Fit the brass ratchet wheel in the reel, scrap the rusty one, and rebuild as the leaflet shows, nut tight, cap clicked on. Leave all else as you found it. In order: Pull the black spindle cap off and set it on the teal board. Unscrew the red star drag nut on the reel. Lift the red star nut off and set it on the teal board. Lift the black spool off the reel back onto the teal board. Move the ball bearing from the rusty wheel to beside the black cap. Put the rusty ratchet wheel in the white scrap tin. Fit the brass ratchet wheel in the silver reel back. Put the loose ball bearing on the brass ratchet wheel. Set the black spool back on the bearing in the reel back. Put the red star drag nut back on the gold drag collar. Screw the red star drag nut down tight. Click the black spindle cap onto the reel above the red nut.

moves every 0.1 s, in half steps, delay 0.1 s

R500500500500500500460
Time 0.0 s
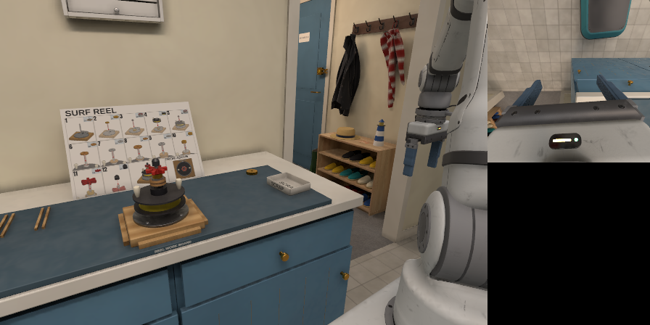C519 R616561425500600501415500447110e584451354

R491492498500504500460
R477480498500508500460
R449468496500518500460
R421464494500528500460
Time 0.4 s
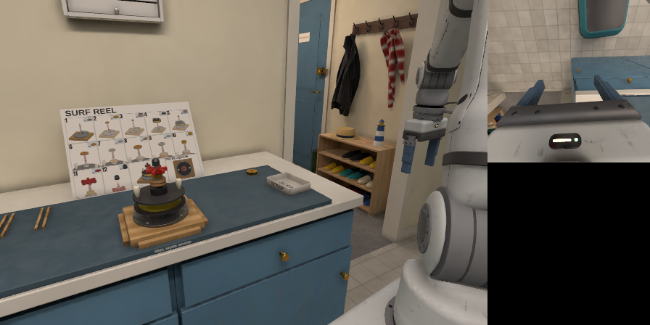C519 R611558425500600501412500452090e582450351

R399466490500536500460
R390468488500540500460
R387470489500542500460
R387472489500544500500
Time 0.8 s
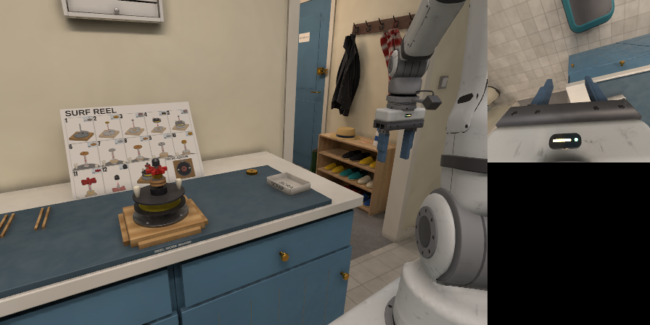C519 R589551422501600501403501477054e574448342

R385476490500544500500
R385476490501542502500
R383478490501542502500
R383478490501542502500
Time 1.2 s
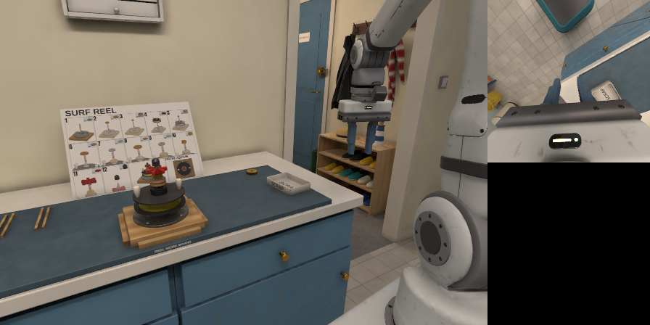C519 R566546420501600501400501507032e570447336

R383480490501544502500
R383480490501544502500
R383482490500544500500
R383482490498542501500
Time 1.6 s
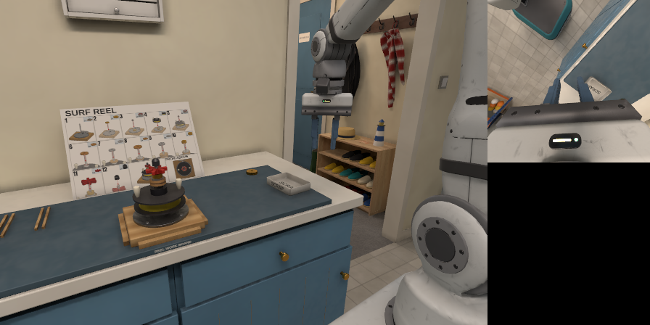C519 R542542418501600501407501537032e567447336

R383482490501542502500
R383484490501544502500
R383484490501544502500
R381486491501544502500
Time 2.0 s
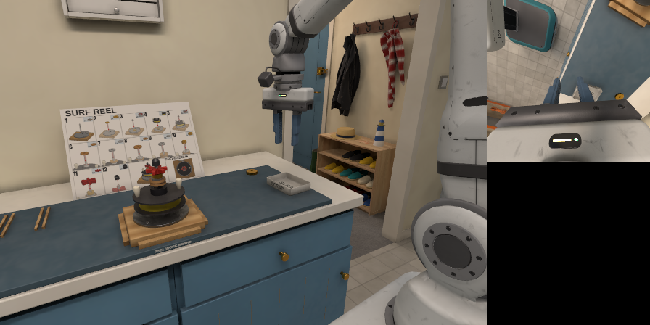C519 R518539415501600500422501563032e562448340

R381486491501542502500
R381488491501542502500
R379488491501544502500
R381490491501544502500
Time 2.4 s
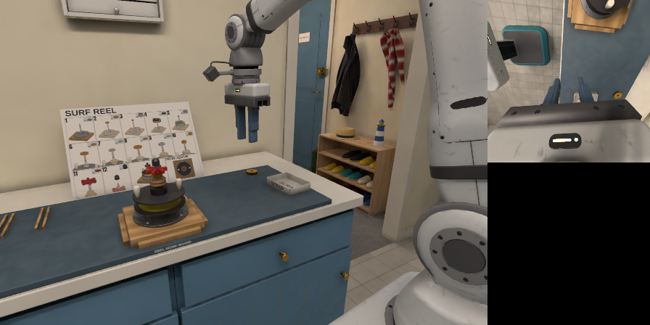C519 R494536413501600500445500583032e552450346

R381490491501544502500
R383490490501544502500
R381492491501544502500
R381496491500544500500
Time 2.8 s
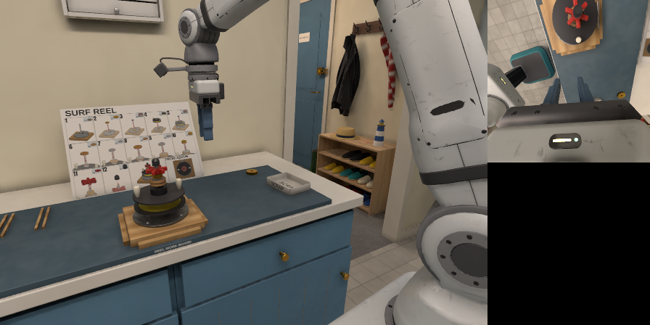C519 R473534411500600500469500595032e543454350

R385500490500542500500
R389504491501540502500
R412510492501532502500
R440516494501522502500
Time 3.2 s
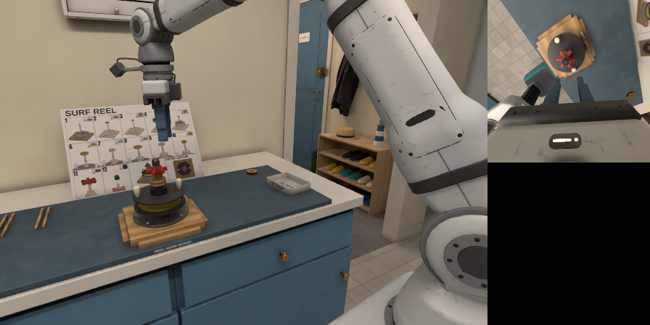C519 R448535409501600500500500600032e524464357

R470514496501512502500
R489506499
hold
hold
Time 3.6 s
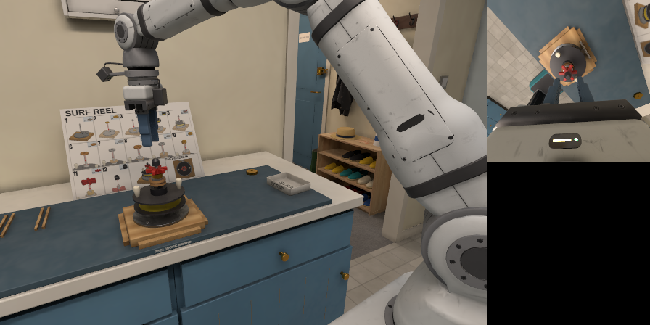C519 R444537408500600500505500600032e521466357

hold
R504510499
R505522496
R507536496
R507544496498498501500
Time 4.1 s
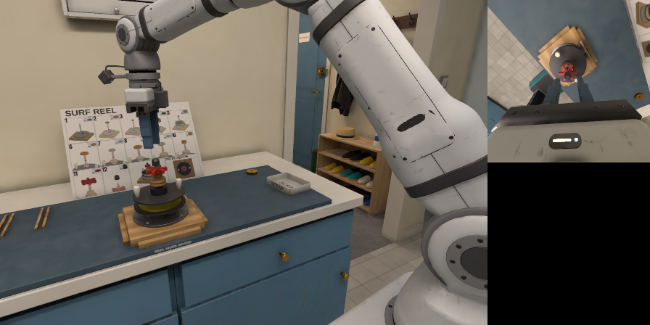C519 R445539408500600500505500600032e522465357

R506544498
R504536499
R501524498
R501514498
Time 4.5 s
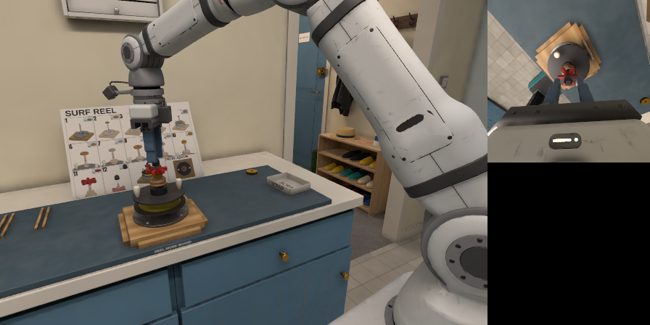C519 R446548408500600499504501600032e521466358

hold
hold
hold
R500500500501500502468
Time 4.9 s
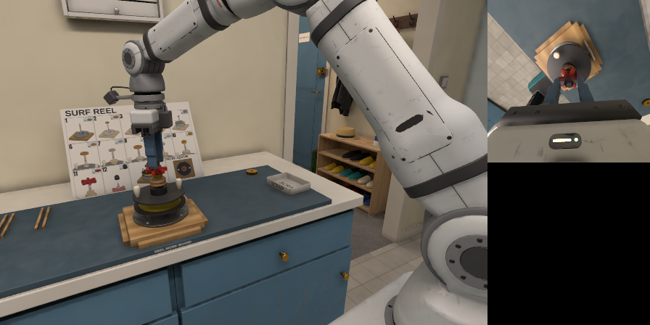C519 R446549407500600499504501600032e521466358

hold
hold
hold
hold
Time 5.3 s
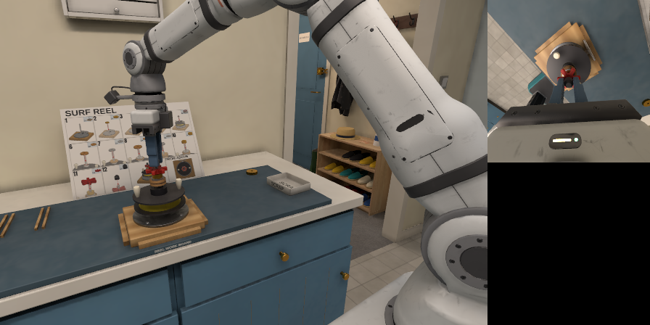C519 R446549407499600500504500600017e521466358

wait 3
R500494500
R500490500
R500486500
R500486500
hold
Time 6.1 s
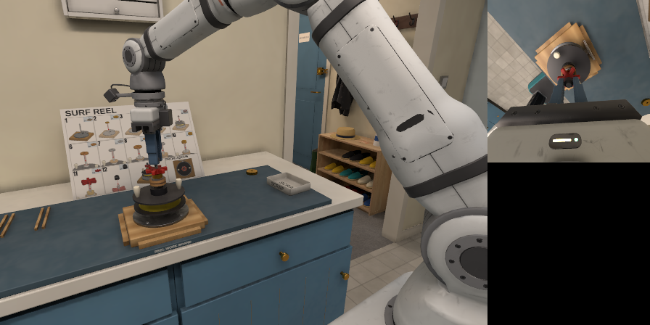C519 R446547407499600500504500600017e522466358

hold
hold
R500484500
R502470501
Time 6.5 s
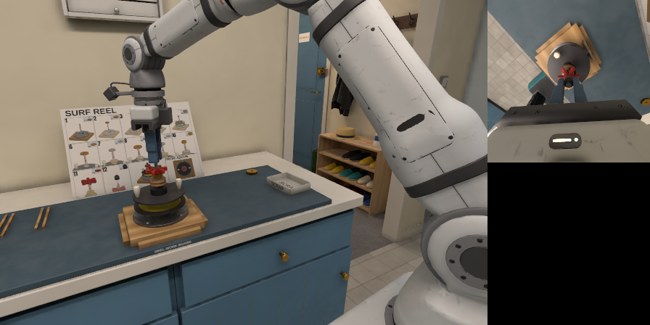C519 R446547408499600500504500600017e522465358

R509466508
R516478520
R530504539
R542532552
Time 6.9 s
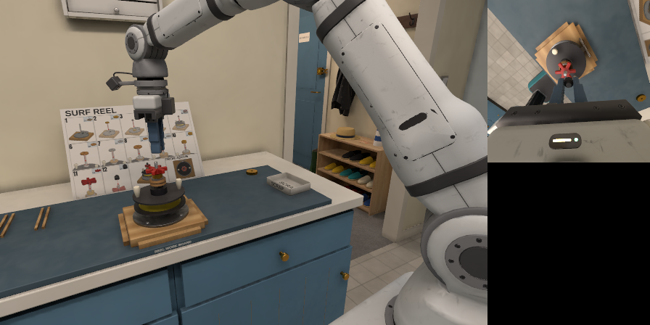C519 R448542410499600500504500600017e523465358

R549556561
R549568561
R546578558
R545582554
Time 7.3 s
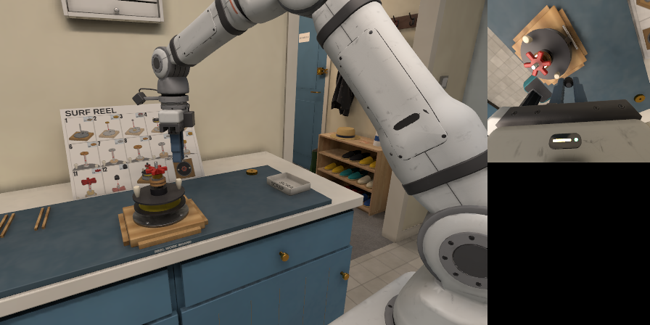C519 R459556424499600499504501600017e525467365

R542586550502502499500
R536590546
R530592537
R522592527
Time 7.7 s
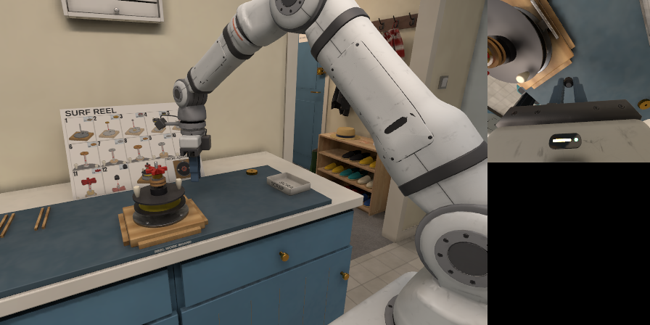C519 R465571432499600500505500600017e525471372

R515576516500500500500
R507556508
R502534501
R502518499
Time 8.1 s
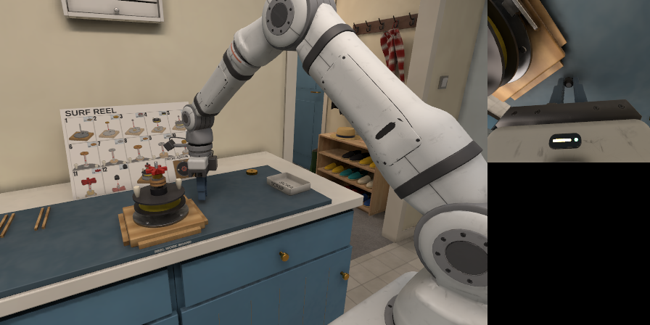C519 R468587436499600500505500600017e522478378

R500506500
hold
hold
R500502500500500500515
hold
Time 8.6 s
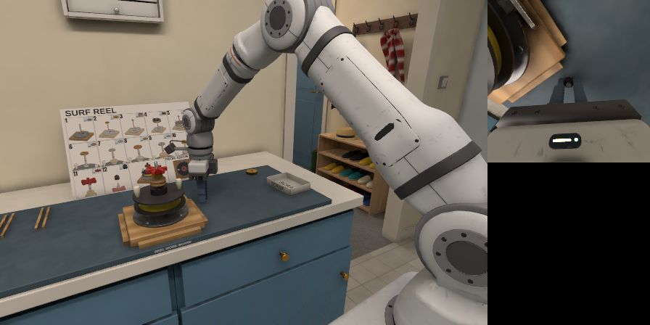C519 R468587436499600500505500600017e522478378

hold
hold
hold
hold
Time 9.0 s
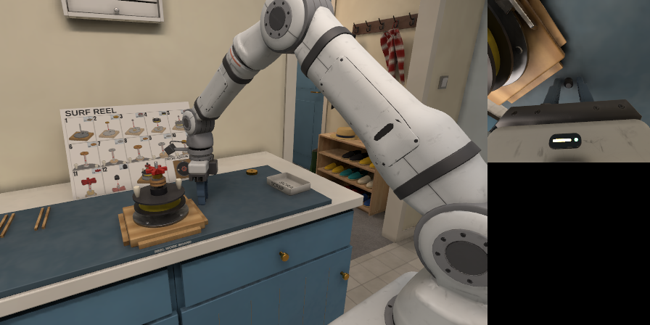C519 R468588436499600500505500600032e522478378

R500488500
R498474499
R497448497
R495424491
R490406486
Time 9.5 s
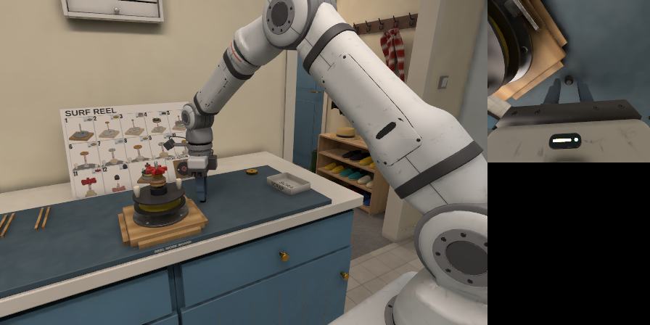C519 R468582435499600500505500600032e523476377

R484400480
R475400472500500500529
R470404463
R463410452
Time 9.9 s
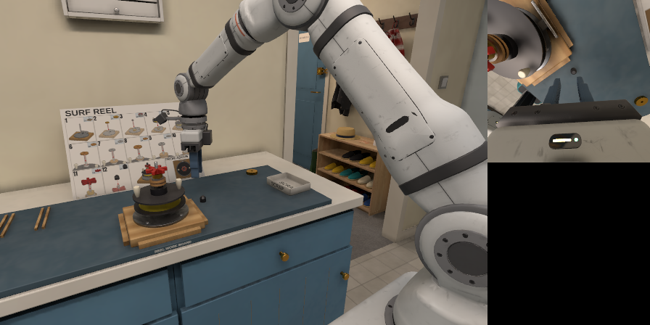C519 R464560431499600500505500600032e527468368

R457418444
R448434436
R444454429
R447484432500498500500
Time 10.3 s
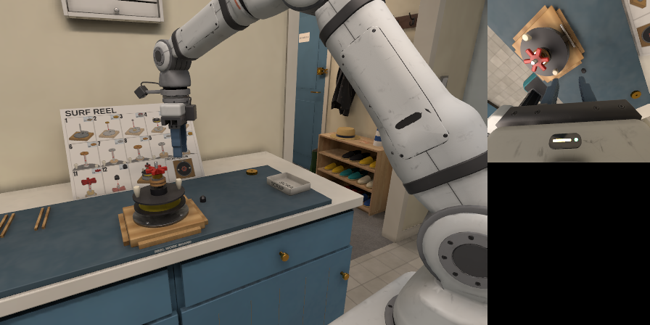C519 R455545419499600500505500600048e525465361

R454516442
R467540459
R481550478
R493542492
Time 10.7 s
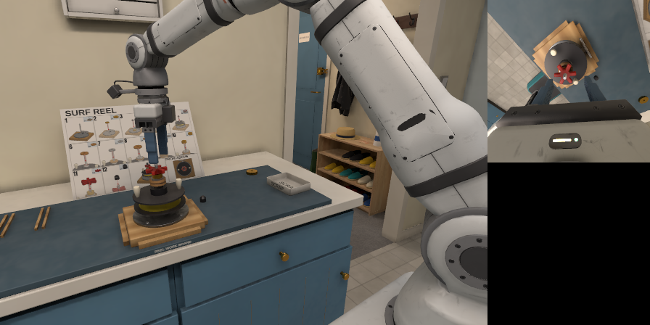C519 R447547409499600500504500600061e522465358

R499526498
R502510499
R502504499
hold
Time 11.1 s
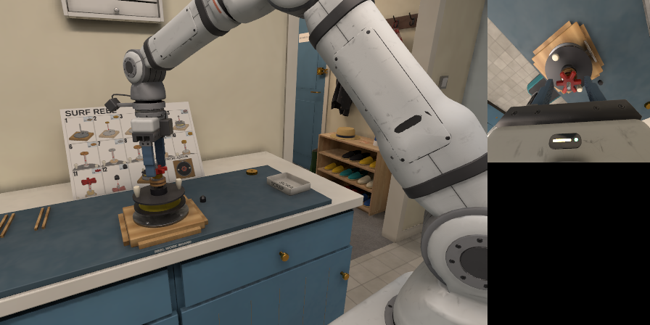C519 R446554407499600500504500600061e520467358

hold
R500498500500500500460
R500498500500500500460
R500498500500500500460
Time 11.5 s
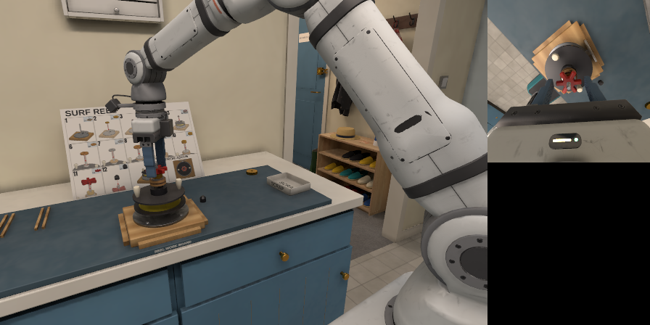C519 R446554407499600500504500600054e520467358

R500500500500500500460
R500500500500500500490
R500500500500500500490
R500500500500500500490
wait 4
R500500500500474500500
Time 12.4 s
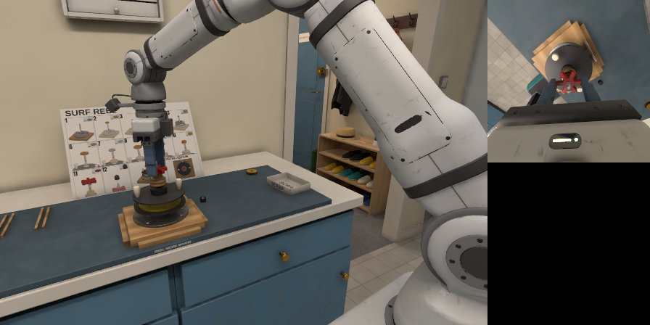C519 R446554407499600500504500600048e520467358

R500500500500444500500
R500500500500414500500
R500500500500398500500
R500500500500390500500
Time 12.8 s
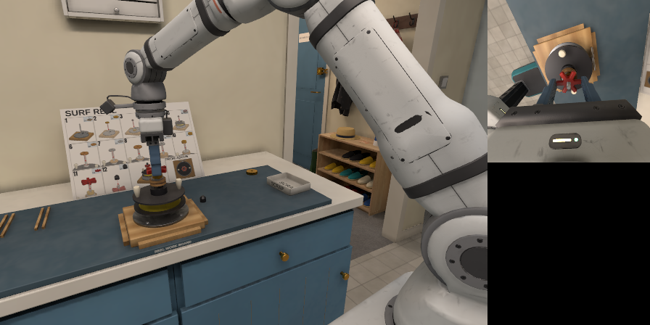C519 R446554408499600500463500593048e520467358

R500500500500388500500
R500500500500390500500
R500500500500390500500
R502500499500390500500
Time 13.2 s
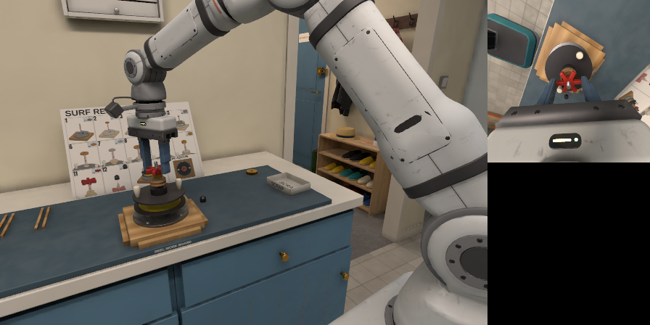C519 R446554408499600500405499532048e520467358

R502500499500388500500
R502500499500388500500
R502500499500390500500
R502500499500390500500
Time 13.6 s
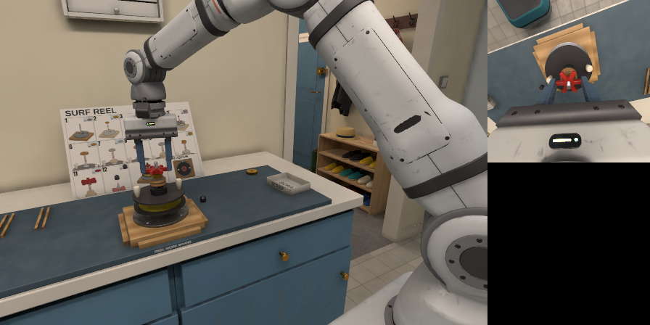C519 R446554408499600500410499456048e520467358

R502500499500390500500
R502500499500388500500
R502500499500388500500
R502500499500390500500
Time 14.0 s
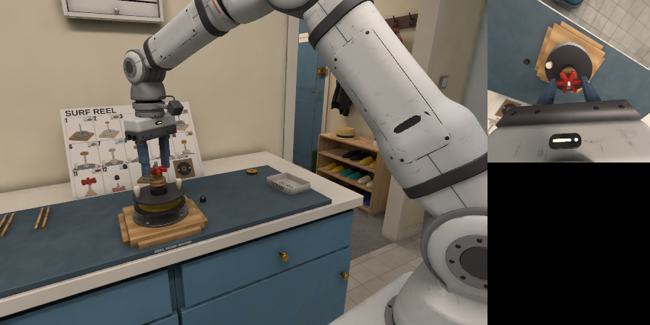C519 R446554408499600500467499406048e520467358

R502500499500390500500
R502500499500390500500
R502500499500390500500
R502500499500390500500
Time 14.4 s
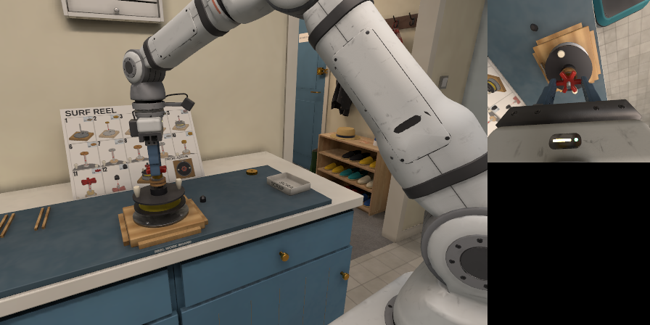C519 R446553407499600500541500409048e520467358

R502500499500388500500
R502500501500388500500
R502500501500390500500
R502500501500390500500
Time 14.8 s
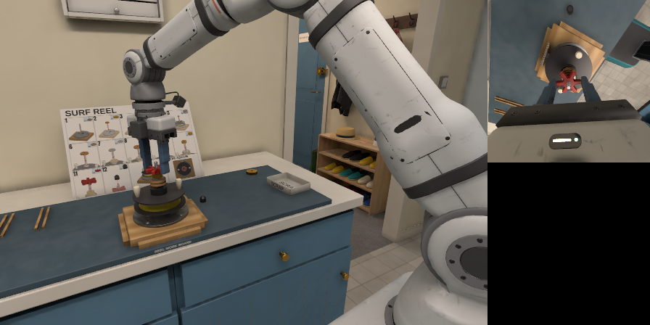C519 R446553407499600500593501464048e520467358

R502500501500390500500
R502500501500388500500
R501500502500392500500
R501500502500412500500
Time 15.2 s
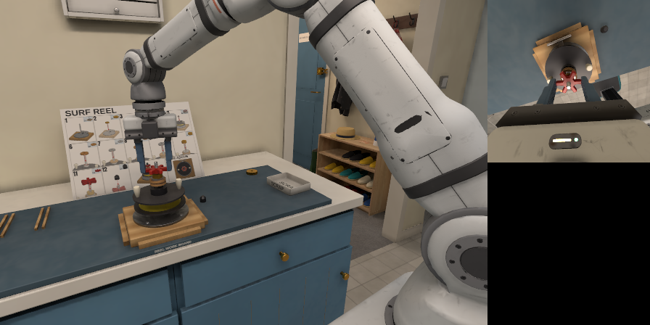C519 R446553407499600500595501531048e520467358

R501500502500436500500
R500500500500464500500
hold
hold
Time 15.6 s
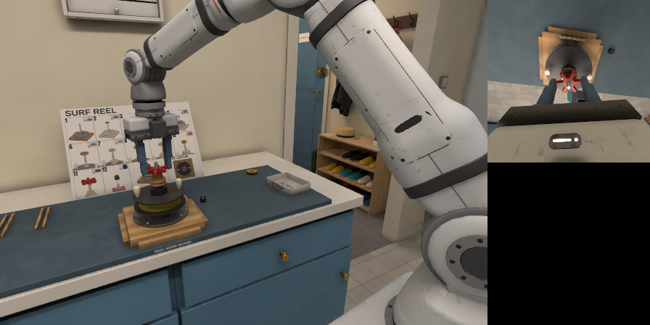C519 R446553407499600500576501565048e520467358

hold
R500500500500500500512
hold
hold
hold
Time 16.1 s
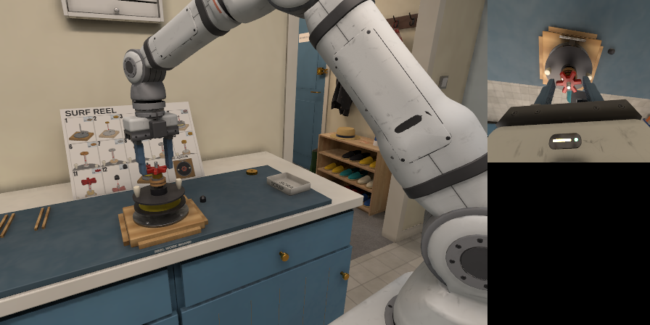C519 R446553407499600500576501565060e520467358

hold
hold
R500500500500516500500
R500500500500542500500
R500500500500572500500
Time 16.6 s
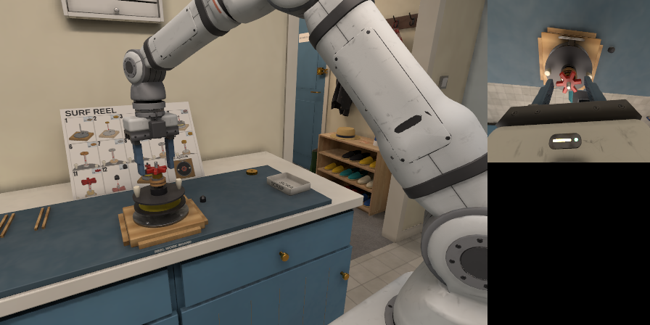C519 R446554407499600500584501555060e520467358

R502498499500596500500
R502498499500608500500
R500498500500612500500
R500500500500614500500
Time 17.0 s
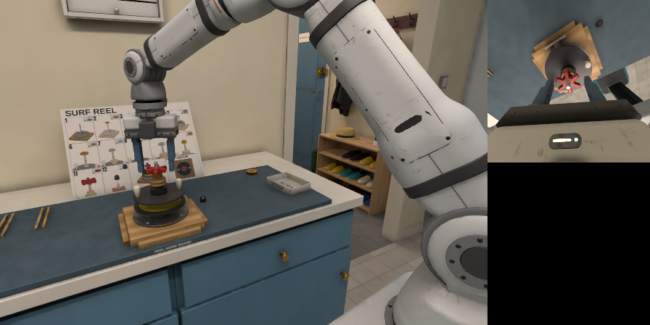C519 R446553407499600500599501487060e520467358

R500500500500614500500
R500500500500614500500
R500500500500614500500
R500500500500614500500
